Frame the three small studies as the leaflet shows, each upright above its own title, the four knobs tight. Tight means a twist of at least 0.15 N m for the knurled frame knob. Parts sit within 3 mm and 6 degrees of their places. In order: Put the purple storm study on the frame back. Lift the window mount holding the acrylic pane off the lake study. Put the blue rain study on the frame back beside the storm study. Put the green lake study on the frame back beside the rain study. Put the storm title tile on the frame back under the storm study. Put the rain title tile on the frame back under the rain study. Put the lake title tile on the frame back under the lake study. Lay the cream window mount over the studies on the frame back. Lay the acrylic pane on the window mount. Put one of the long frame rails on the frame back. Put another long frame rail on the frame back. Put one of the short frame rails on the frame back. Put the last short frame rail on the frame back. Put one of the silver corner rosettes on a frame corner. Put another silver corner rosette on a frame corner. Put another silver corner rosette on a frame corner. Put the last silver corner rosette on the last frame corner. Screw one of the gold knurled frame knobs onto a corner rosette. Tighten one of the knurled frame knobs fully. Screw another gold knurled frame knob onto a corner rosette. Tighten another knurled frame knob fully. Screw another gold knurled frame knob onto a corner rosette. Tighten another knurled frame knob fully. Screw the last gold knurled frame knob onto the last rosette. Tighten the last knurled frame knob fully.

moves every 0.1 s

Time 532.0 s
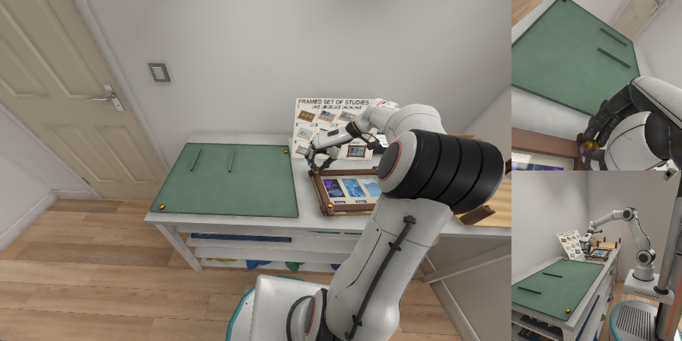C544 R567631392500600500405500530011t521549677i534581678m509583678r485561580l469559572e558543297

R500501498
R500502498
R500502499
hold
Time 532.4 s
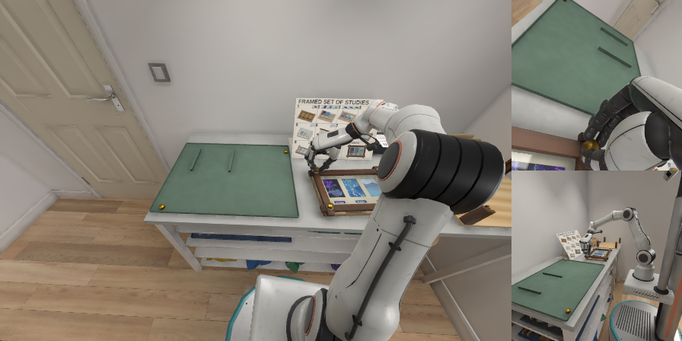C544 R567632392500600500405500530011t521549677i534581678m509583678r485561580l469559572e558543297

R500501499
R500502499t502519494
hold
hold
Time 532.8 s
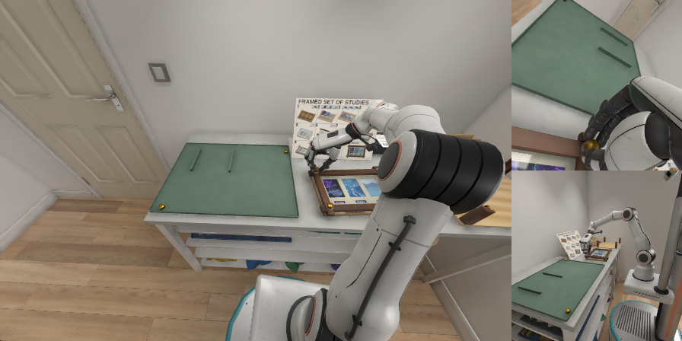C544 R567632392500600500405500530011t522549677i534581678m509583678r485561580l469559572e558543297

R500498499
R500495499
R500495500
R500497501
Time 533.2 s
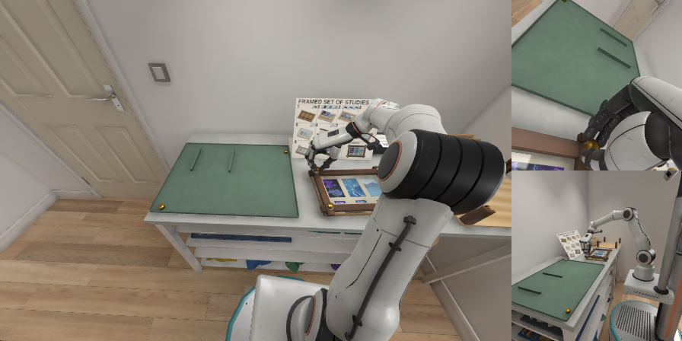C544 R567631392500600500405500530011t522549677i534581678m509583678r485561580l469559572e558543297

R499499501
hold
hold
hold
R501499499
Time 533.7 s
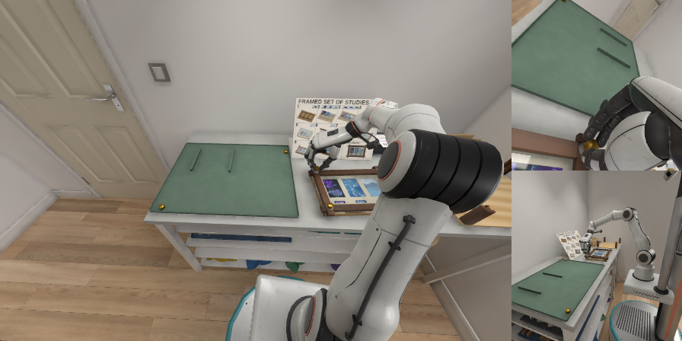C544 R567631393500600500405500530011t522549677i534581678m509583678r485561580l469559572e558543297

R502499499
hold
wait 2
R500500499
R499501499
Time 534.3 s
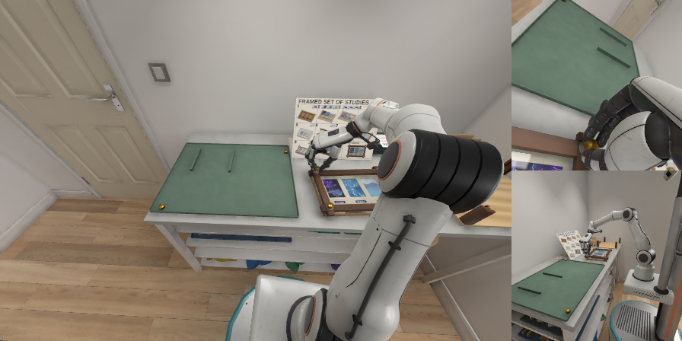C544 R568631393500600500405500530011t522549677i534581678m509583678r485561580l469559572e558543297

R499502499
R500502499
R500502498
R500501498
